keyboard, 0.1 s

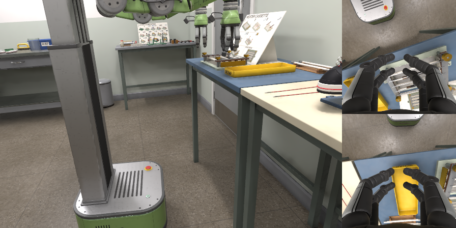R 246 109 1069, 0 100 0, -8 0 100, 18, tips 18 -17 147, 18 17 146, -18 17 146, -18 -17 146. L 157 110 1333, 1 100 0, 20 0 98, 18, tips 18 17 147, 18 -17 147, -18 -17 147, -18 17 147. Base. Camera 1055, -2 35 94, 100 6 0

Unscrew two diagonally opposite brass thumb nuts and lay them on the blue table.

R> x1 B 16 -7 2.4
